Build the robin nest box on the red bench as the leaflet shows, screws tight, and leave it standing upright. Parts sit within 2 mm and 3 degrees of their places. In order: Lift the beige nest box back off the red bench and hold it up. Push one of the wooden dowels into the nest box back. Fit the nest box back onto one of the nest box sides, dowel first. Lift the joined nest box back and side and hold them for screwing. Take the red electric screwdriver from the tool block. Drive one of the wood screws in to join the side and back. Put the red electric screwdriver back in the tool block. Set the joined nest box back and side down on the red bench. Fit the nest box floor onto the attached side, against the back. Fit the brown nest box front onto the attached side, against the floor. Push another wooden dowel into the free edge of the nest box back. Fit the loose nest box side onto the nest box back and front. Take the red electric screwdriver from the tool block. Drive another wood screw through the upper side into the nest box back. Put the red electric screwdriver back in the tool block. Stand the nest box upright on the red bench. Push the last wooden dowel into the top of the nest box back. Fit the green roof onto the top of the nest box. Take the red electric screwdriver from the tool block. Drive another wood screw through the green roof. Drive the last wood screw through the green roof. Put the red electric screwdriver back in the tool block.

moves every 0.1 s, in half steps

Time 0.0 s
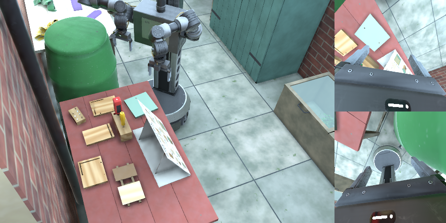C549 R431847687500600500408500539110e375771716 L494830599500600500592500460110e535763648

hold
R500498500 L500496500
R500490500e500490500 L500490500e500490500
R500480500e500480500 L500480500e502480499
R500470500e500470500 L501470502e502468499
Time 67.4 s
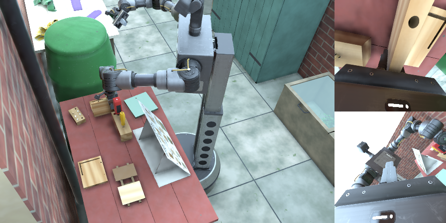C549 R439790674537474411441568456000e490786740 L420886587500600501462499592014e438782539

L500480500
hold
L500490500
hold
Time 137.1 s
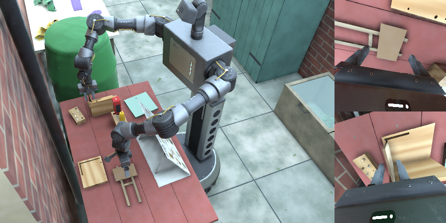C549 R387872591500600500592500539034e404768638 L451881475500600500465500594110e503780470

R502434501
R501438498
R500458500
R500478500
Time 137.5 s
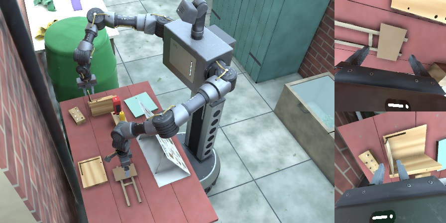C549 R387861591500600499592500538034e404762641 L451880475500600500465500594110e503780470

hold
hold
hold
hold
L501518498500500500484
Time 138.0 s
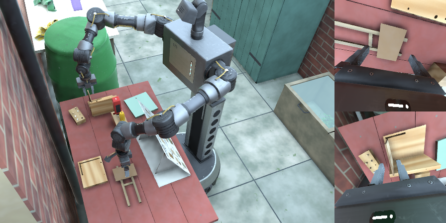C549 R387861591500600500592500538034e404761641 L451880475500600500465500594110e503780470

L499538497
L499552497
L500548496
L501532498
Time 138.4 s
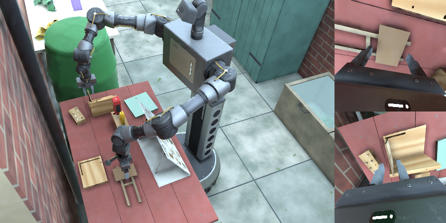C549 R387861591501600500592500538034e404761641 L451889474500600500465500594094e502786473

L500518500
L500514500
L502516501
L502514501
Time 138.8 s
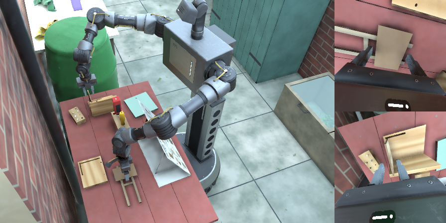C549 R387861591500600500592500538034e404761641 L451893474500600500465500594094e502789474

L500510500
hold
hold
hold
L500500500500500500460
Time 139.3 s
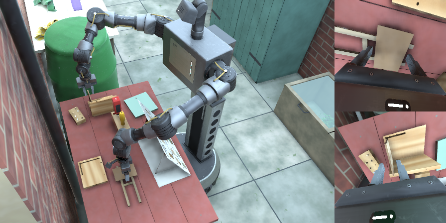C549 R387861591500600500592500538034e404761641 L451894474500600500465500594094e502790475

L501500498500500500460
L500500500500500500460
L500500500500500500460
L500498500500500500490
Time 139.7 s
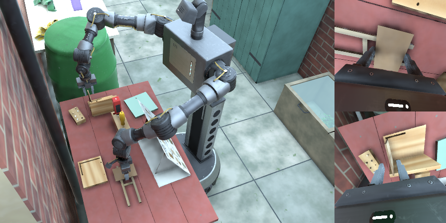C549 R387861591501600500592500538034e404761641 L451894474500600500465500594078e502790475

L500498500500500500490
L500500500500500500490
hold
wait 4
R516486487498510489507 L500474500
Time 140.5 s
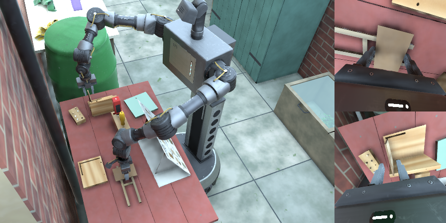C549 R388861590501600499593499538034e404761641 L451894474500600500465500594078e502790475

R535470468494520476500 L501452503500502500500
R559446443487536459500 L501444509501510503500
R578430429484546445500 L502448522503518503500
R589418416481552435500 L498432540502532507500
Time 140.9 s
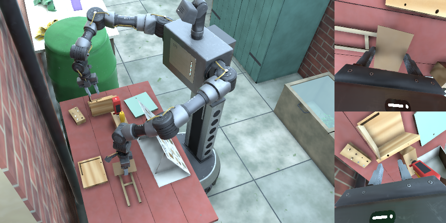C549 R400850578529595487595473514041e404760640 L451883477498600501473499596078e503783470

R590414412480554433500 L496412556503544510500
R588412411480556433500e503528531 L497396567505552510500
R586410410480556433500e503546544 L500392568505554510500
R587406409481556431500e507566551 L500390570505556510500
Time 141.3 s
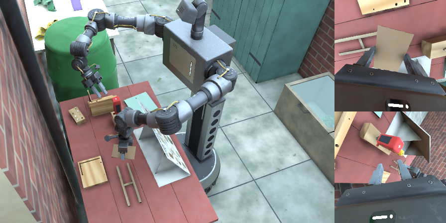C549 R418832560557570458573433487041e404766645 L450862490491599505509496599078e506768465

R583406409481556431500e511584555 L500392568503556510500
R578406411480556433500e515590552 L498394568503554510500
R572408414479554435500e521588546 L497392571505556510500e507418509
R557424434483544449500 L500392570505556510500e508418512
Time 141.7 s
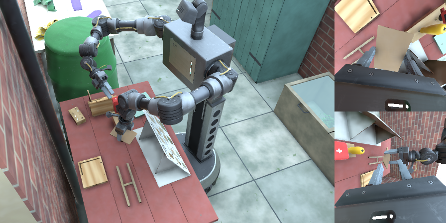C549 R433814543560537429530407477041e407782655 L450841504486598511547497588078e508751466

R538446454486532463500 L501390571505554510500
R520472475492518480500 L500394568505552510500
R506490489 L500402564505550510500
R501498498499502497500 L498422551504542508500
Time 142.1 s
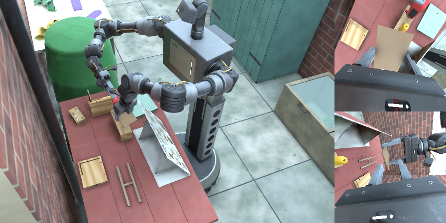C549 R436809538556527422516404478041e408789657 L450820517484597519575500566078e509737469

R500500500 L498446533502528505500
L499472519501514503500
hold
hold
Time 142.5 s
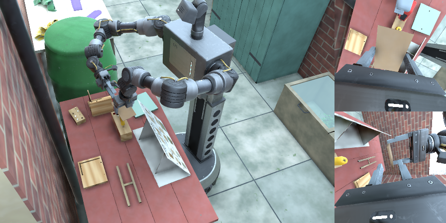C549 R437809538556526421515403479041e409789657 L450815521485597521581500558078e510732471

hold
hold
R507502492 L500498500
R515504482
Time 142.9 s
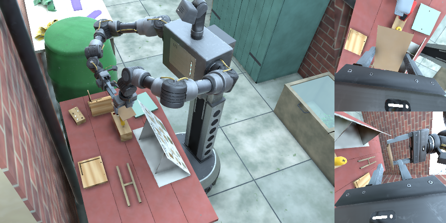C549 R437809537556526421515403479041e408789657 L450815521485597521581500559078e510732471

R527510467
R536514456
R540516451
R539514453
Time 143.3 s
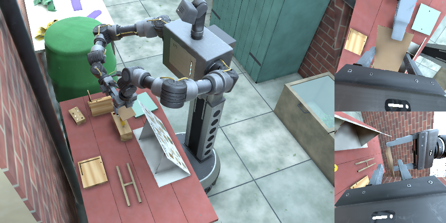C549 R444812529556526422515403479041e408793649 L450815521485597521581500559078e510732471

R531512462
R522508474
R510504489
hold
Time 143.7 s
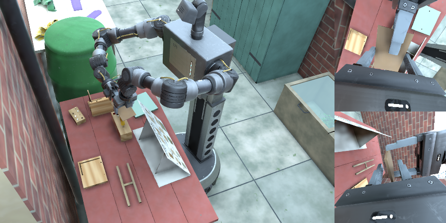C549 R448813524556526422515403479041e408795643 L450815521485597521581500559078e510732471

hold
R500498500498500499460
hold
hold
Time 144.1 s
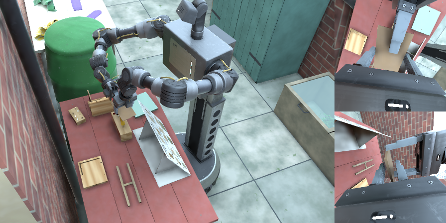C549 R448813524556525421515403480023e408795643 L450815521485597521581500559078e510732471

hold
hold
hold
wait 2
L500500500500500500522
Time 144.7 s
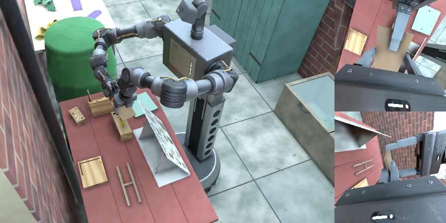C549 R448813524556525421515403479004e408795643 L450815521485597521581500559078e510732471

hold
hold
hold
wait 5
L500496500
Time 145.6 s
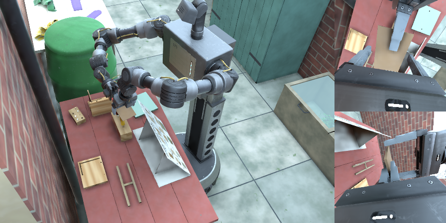C549 R448813524556525421515403480004e408795643 L450815521485597521581500559100e510732471

L503488497
L505472493
L507464492
L507464494
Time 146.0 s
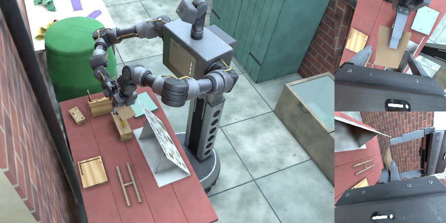C549 R448813524556525421515403480004e408795643 L450810520484597521581500559100e511730471

L511472487
L519480473
L521490472
L513496481
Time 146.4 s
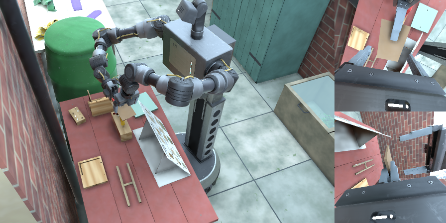C549 R448813524556525421515403480004e408795643 L453806516485597521581500559100e516727468

hold
hold
hold
hold
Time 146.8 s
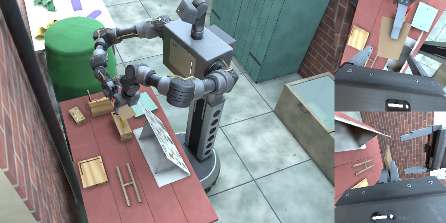C549 R448813524556525421515403480004e408795643 L454806515485597521581500559100e516727468

R491496514511504493500
R478490530525510486500
R461480554544520474500
R448472572556526465500
